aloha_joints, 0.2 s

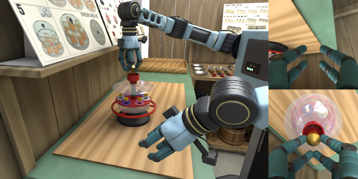R joints 108 27 -95 57 -78 101 97, 590 -204 260, 1 1 -100, -41 91 0, 22, tips 18 -19 131, 19 20 131, -19 6 128, -19 -6 128. L joints 81 52 -83 92 -86 49 75, 609 151 146, 43 -52 -74, 77 64 0, 24, tips 18 20 131, 19 -20 131, -19 -20 131, -19 21 131. Torso joints 648. Base. Camera 731 470 427, -22 -91 -36, -97 23 -1
[1.417, 0.916, -1.443, 1.609, -1.494, 0.852, 1.315, 0.22, 0.018, 0.020, 0.131, 0.019, -0.020, 0.131, -0.019, -0.020, 0.131, -0.019, 0.021, 0.131, 1.890, 0.468, -1.653, 1.000, -1.364, 1.762, 1.688, 0.20, 0.018, -0.019, 0.131, 0.019, 0.020, 0.131, -0.019, 0.006, 0.128, -0.019, -0.006, 0.128, 0.648, 0.000, 0.000, 0.000]

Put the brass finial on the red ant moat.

[1.417, 0.917, -1.443, 1.609, -1.493, 0.852, 1.315, 0.22, 0.018, 0.020, 0.131, 0.019, -0.020, 0.131, -0.019, -0.020, 0.131, -0.019, 0.021, 0.131, 1.902, 0.485, -1.680, 1.002, -1.355, 1.756, 2.297, 0.07, 0.019, -0.008, 0.128, 0.020, 0.004, 0.125, -0.019, 0.003, 0.126, -0.019, -0.003, 0.126, 0.648, 0.000, 0.000, 0.000]
